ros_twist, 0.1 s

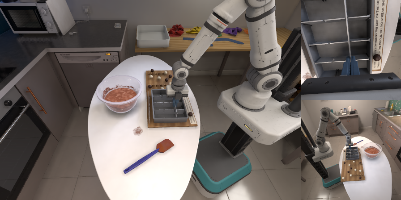R 426 -176 84, 0 0 -100, -92 40 0, 1. Base. Camera 818 307 688, -32 -65 -69, -90 44 1

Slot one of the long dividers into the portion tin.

twist: {linear: {x: 0.000, y: -0.002, z: -0.024}, angular: {x: 0.00, y: 0.00, z: 0.00}}
gripper: {position: 0.000}
cmd_vel: {linear: {x: 0.000, y: 0.000}, angular: {z: 0.00}}
